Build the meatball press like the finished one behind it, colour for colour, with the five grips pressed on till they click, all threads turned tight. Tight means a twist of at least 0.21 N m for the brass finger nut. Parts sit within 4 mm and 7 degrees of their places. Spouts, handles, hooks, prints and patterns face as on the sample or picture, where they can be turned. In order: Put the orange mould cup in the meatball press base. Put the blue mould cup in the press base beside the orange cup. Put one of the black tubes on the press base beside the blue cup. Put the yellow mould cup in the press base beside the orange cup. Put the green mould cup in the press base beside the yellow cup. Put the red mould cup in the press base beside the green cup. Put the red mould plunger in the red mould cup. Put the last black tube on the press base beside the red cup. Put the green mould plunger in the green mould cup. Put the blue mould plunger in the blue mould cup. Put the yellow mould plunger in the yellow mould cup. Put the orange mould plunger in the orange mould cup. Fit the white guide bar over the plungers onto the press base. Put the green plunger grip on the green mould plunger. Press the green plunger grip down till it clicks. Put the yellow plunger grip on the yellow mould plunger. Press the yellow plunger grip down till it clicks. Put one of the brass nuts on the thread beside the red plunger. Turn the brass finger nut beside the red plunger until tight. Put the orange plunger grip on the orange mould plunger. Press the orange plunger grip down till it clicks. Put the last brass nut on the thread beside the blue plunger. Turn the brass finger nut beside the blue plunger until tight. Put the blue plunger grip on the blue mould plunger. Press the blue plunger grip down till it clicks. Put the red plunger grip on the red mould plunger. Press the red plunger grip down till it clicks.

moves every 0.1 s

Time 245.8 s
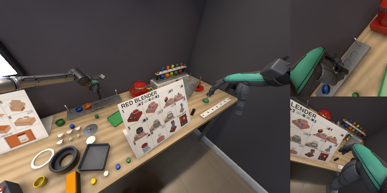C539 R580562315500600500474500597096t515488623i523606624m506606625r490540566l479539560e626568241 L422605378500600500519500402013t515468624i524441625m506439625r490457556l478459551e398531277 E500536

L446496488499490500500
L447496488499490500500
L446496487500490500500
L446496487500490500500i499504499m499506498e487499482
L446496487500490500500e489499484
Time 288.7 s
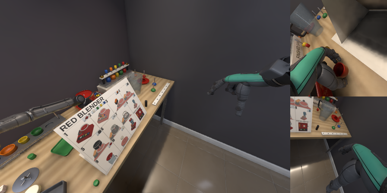C539 R580562315500600500474500597096t515488623i523606624m506606625r490540566l479539560e626568241 L432640363500600500428500430056t515488624i524418625m506418625r490460566l478461560e398558273 E500536

Lt500492500i500508500m500508500
Lt500488500i500512500m500512500
Lt500489500i500511500m500511500
Lt500497500i500502500m500501500l501500499
Lt500493498i499501499m500501499r500500498l501500498
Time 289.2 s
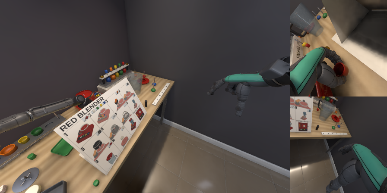C539 R580562315500600500474500597096t515488623i523606624m506606625r490540566l479539560e626568241 L432640363500600500428500430037t515480625i524429626m506428626r490460566l479461560e398558273 E500536

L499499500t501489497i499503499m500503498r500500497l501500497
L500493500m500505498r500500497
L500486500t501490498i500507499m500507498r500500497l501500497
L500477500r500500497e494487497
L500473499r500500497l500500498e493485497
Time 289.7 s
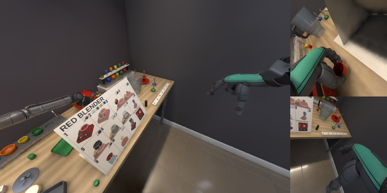C539 R580562315500600500474500597096t515488623i523606624m506606625r490540566l479539560e626568241 L432634363500600500428500430035t515478624i524429625m506428625r490460561l479461555e396556272 E500536

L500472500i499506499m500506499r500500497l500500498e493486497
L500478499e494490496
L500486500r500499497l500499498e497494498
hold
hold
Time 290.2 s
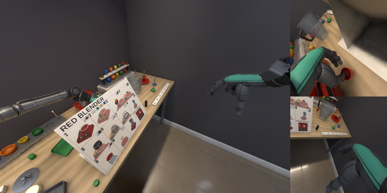C539 R580562315500600500474500597096t515488623i523606624m506606625r490540566l479539560e626568241 L432627363500600500428500430022t516470622i523434625m506433624r490459557l479460552e394551271 E500536

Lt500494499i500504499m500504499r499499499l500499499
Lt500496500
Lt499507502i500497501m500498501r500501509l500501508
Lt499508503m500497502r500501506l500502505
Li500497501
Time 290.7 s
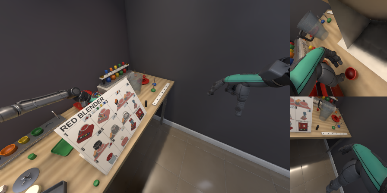C539 R580562315500600500474500597096t515488623i523606624m506606625r490540566l479539560e626568241 L432627363500600500428500430026t515473624i523432625m506432625r490460563l478461557e394551271 E500536

Lt500502500r500500502l500500502
Lt500502500i500498500m500498500l501500502
L500499499500503499500t500508500i500492500m500493500r500500502
L500498498500506499500t500513500i500487500m500487500r500500501l501500501
L500498497500509500500t500512500i500489500m500489500l500500501
L499498496500511500500m500493500
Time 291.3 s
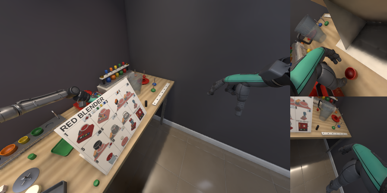C539 R580562315500600500474500597096t515488623i523606624m506606625r490540566l479539560e626568241 L432626362500600500424500436050t515485625i523421625m506420625r490460566l479461559e394552271 E500536

L499497496500513500500
L499497496500512500500i500499500
L500498497500509500500
L500499497500506500500
hold
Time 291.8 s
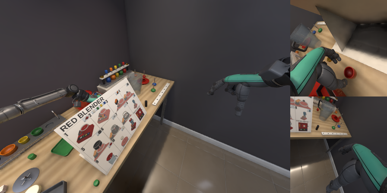C539 R580562315500600500474500597096t515488623i523606624m506606625r490540566l479539560e626568241 L432625360500600500413501450056t515489625i523418625m506418625r490460566l479461560e396553272 E500536

hold
hold
L500511499500501500500
L501522498
L501529498
L501527499
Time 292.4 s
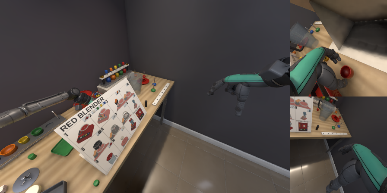C539 R580562315500600500474500597096t515488623i523606624m506606625r490540566l479539560e626568241 L432631360501600500413501451056t515489625i523418625m506418625r490460566l479461560e397557273 E500536

L500525500
L500521500e507507505
L500512500
L500504500
hold
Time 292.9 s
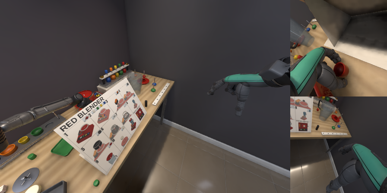C539 R580562315500600500474500597096t515488623i523606624m506606625r490540566l479539560e626568241 L432641360500600500413501451056t515489625i523418625m506418625r490460566l479461560e400560275 E500536

Lt500497500i500503500m500503500
Lt500491500i500508500m500509500
Lt500488500i500512500m500512500
Lt500489500i500511500m500511500
Lt500497499i500502500m500502499l500500499
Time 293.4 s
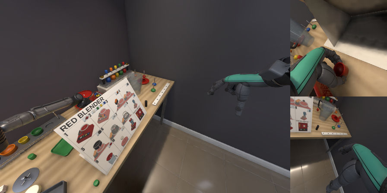C539 R580562315500600500474500597096t515488623i523606624m506606625r490540566l479539560e626568241 L432641360500600500413501451036t515480625i524429626m506429626r490460566l479461560e400560275 E500536

Lt501493498i500501499m500502498r500499498l500499498
L500499500t501488497i499503499m500503498r500500497l501500497
L500493500t501490498m500504499r500500497l501499497
L500486500t500490498i499506499m500506499r500500497
L500477499r500500497l501500498
